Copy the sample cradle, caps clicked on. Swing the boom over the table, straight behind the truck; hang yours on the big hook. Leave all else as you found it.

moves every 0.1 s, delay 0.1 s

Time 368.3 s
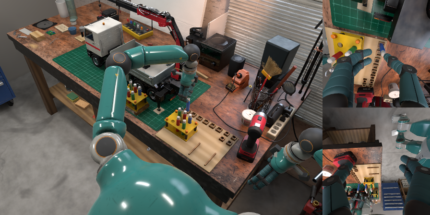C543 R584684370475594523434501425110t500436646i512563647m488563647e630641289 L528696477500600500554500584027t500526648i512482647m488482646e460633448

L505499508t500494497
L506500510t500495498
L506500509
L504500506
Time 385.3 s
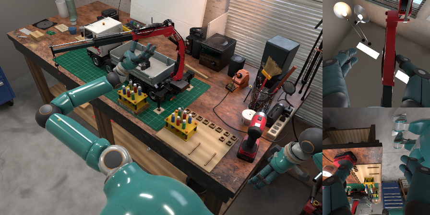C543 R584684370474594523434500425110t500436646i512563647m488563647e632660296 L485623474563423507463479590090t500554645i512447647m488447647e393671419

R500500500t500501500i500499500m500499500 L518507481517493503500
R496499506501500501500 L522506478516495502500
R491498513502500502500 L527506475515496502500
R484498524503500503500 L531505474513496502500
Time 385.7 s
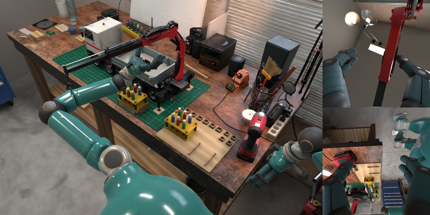C543 R582684373473593524434500425108t500437646i512562647m488562647e632659299 L495626464566425494457457579091t500555645i512447647m488447647e397670423

R478498533505501505500 L534504475511497502500t500496500
R473498539506501506500 L536503478509498502500
R471498542506500507500 L537503482508499502500t500495500
R470499544506500507500 L539503485506499502500
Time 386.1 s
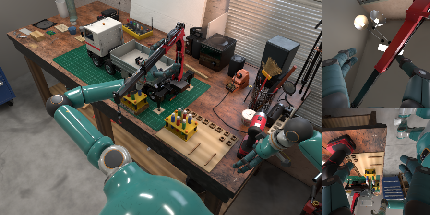C543 R571683389466589530434500425108t500437646i512562647m488562647e633659315 L510628455568428486456445571090t500555645i512447647m488447647e403667430

R470500545507500507500e495500540 L540502488503500502500
R470501544507501507500e493501538 L541501492502500503500t500496501
R470502544507501507500e492503537 L542500496501499503500e530488519
R470508544507500507500e491507537 L542500500500498503500e532488518
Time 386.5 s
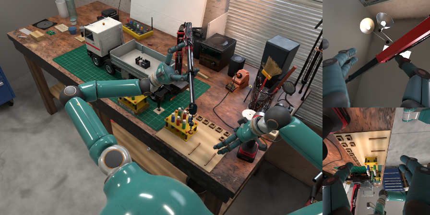C543 R557683408458582538433500426108t500437646i512562647m488562647e630660333 L527629452570430484457441568088t500552645i512447647m488447647e415663439

R471513543507500507500e490510535 L542499503500497503500t500498501e533487516
R472519541506501507500e491514532 L541500509499496503500t500500501
R473523539506501506500e489516532 L540499511499496503500
R476525536506500506500e491517526 L539500515499496503500t500501500
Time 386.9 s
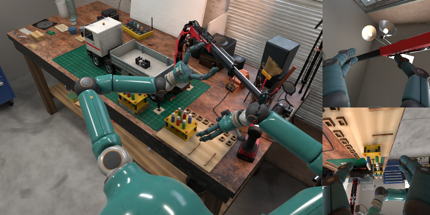C543 R544690426451575545433500426108t500437646i512562647m488562647e625665348 L544629455573432488455440566087t500552646i512447647m488447647e430658446

R479524531505500505500e491517523 L537500518498495503500
R484521525504501504500e492516519 L532499519497494503500t500501499
R488517520504501503500e494513514 L527499518497494503500t500501499
R492511514503500503500 L520500515498496502500
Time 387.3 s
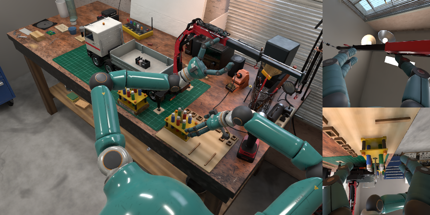C543 R536699437446569549433500426108t500437646i512562647m488562647e621672357 L558628463576435496452441565089t500553646i512447647m488447647e442656449

R495507508 L514500512498497501500
R498504504 L508500507
hold
R500500500
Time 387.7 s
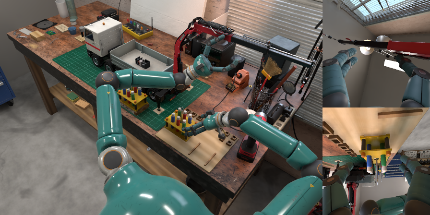C543 R535701440445567550433500426108t500437646i512562647m488562647e621674359 L562628466576435499451441564091t500555645i512447647m488447647e446656450

hold
hold
R496505504 L491506497t500498501
R490511509501500500500 L481511493
